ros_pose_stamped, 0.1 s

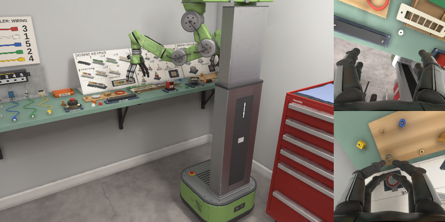R 567 -419 933, 0 0 -100, 27 96 0, 13, tips 18 -15 147, 18 14 146, -18 14 146, -18 -14 146. L 356 427 988, -1 0 -100, 29 -96 0, 126, tips 18 74 147, 18 -74 147, -18 -74 147, -18 74 147. Base. Camera -1140 1091 1407, 80 -47 -38, -51 -86 -1
right_pose: {position: {x: 0.5668, y: -0.4190, z: 0.9327}, orientation: {x: 0.138, y: 0.990, z: 0.002, w: 0.001}}
right_gripper: {position: 0.0127}
right_thumb: {thumb_x: 0.0184, thumb_y: -0.0145, thumb_z: 0.1466}
right_index: {index_x: 0.0184, index_y: 0.0142, index_z: 0.1463}
right_middle: {middle_x: -0.0184, middle_y: 0.0141, middle_z: 0.1464}
right_ring: {ring_x: -0.0184, ring_y: -0.0139, ring_z: 0.1462}
left_pose: {position: {x: 0.3561, y: 0.4273, z: 0.9878}, orientation: {x: -0.989, y: -0.148, z: 0.003, w: 0.001}}
left_gripper: {position: 0.1261}
left_thumb: {thumb_x: 0.0184, thumb_y: 0.0740, thumb_z: 0.1466}
left_index: {index_x: 0.0184, index_y: -0.0741, index_z: 0.1465}
left_middle: {middle_x: -0.0184, middle_y: -0.0741, middle_z: 0.1465}
left_ring: {ring_x: -0.0184, ring_y: 0.0741, ring_z: 0.1465}
base: {forward: 0.0000, left: 0.0000, turn_left: 0.000}

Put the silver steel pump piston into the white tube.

right_pose: {position: {x: 0.5679, y: -0.4193, z: 0.9289}, orientation: {x: 0.138, y: 0.990, z: 0.002, w: 0.001}}
right_thumb: {thumb_x: 0.0184, thumb_y: -0.0140, thumb_z: 0.1465}
right_index: {index_x: 0.0184, index_y: 0.0145, index_z: 0.1464}
right_middle: {middle_x: -0.0184, middle_y: 0.0144, middle_z: 0.1465}
right_ring: {ring_x: -0.0184, ring_y: -0.0142, ring_z: 0.1463}
left_pose: {position: {x: 0.3562, y: 0.4273, z: 0.9878}, orientation: {x: -0.989, y: -0.148, z: 0.003, w: 0.001}}
base: {forward: -0.0001, left: -0.0002, turn_left: 0.000}
